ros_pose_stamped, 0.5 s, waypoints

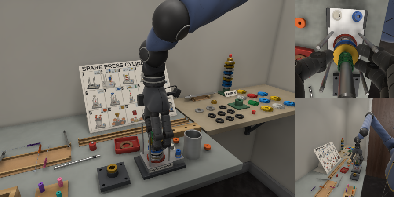R 520 95 899, 0 0 -100, -100 5 0, 37, tips 0 -31 176, 15 30 178, -15 29 178. Base. Camera 56 308 1234, 86 -36 -36, -39 -92 -2
pose: {position: {x: 0.5203, y: 0.0950, z: 0.8987}, orientation: {x: 0.690, y: -0.724, z: 0.001, w: 0.002}}
gripper: {position: 0.0373}
thumb: {thumb_x: 0.0000, thumb_y: -0.0307, thumb_z: 0.1760}
index: {index_x: 0.0152, index_y: 0.0296, index_z: 0.1779}
middle: {middle_x: -0.0152, middle_y: 0.0285, middle_z: 0.1776}
base: {forward: 0.0000, left: 0.0000, turn_left: 0.000}

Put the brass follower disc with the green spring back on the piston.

pose: {position: {x: 0.5206, y: 0.0944, z: 0.8854}, orientation: {x: 0.690, y: -0.724, z: 0.000, w: 0.000}}
gripper: {position: 0.0221}
thumb: {thumb_x: 0.0000, thumb_y: -0.0183, thumb_z: 0.1727}
index: {index_x: 0.0152, index_y: 0.0184, index_z: 0.1747}
middle: {middle_x: -0.0152, middle_y: 0.0199, middle_z: 0.1755}
